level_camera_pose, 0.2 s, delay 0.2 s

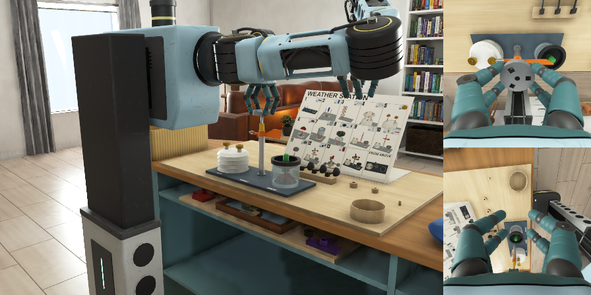R 339 104 995, -1 100 0, -77 -1 -63, 34, tips 19 -25 131, 19 25 131, -19 24 131, -19 -25 131. L 126 188 1283, 0 100 -1, 67 0 -74, 41, tips 19 29 131, 19 -28 131, -19 -28 131, -19 29 131. Base. Camera 1292, 0 23 97, 100 2 0
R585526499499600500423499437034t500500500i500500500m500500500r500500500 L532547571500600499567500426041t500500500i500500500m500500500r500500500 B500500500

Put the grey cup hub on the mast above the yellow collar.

Rt500500499 L532550571500600499567500426025t499489498i502518495m502518495r502484496
